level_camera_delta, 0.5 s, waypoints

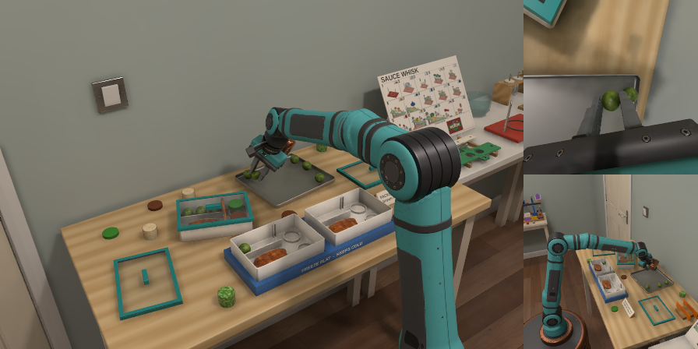R -45 762 1299, -38 89 27, -72 -46 51, 27. Base. Camera 812, -2 51 86, 100 4 0

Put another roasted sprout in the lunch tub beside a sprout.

R501439362500445499499 B500500500
